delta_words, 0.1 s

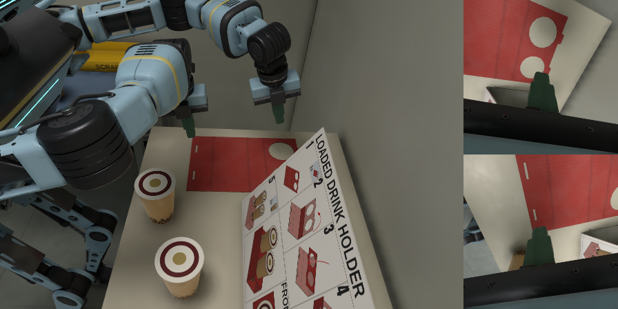R -81 556 622, 15 99 0, 99 -14 7, 0. L 142 533 660, 25 97 2, 96 -25 9, 0. Base. Camera 702, 3 71 70, 100 -4 0

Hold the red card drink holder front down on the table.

R right 5 down 32 away 22 cw 3 tipright 3 L right 23 down 44 cw 1 open 1
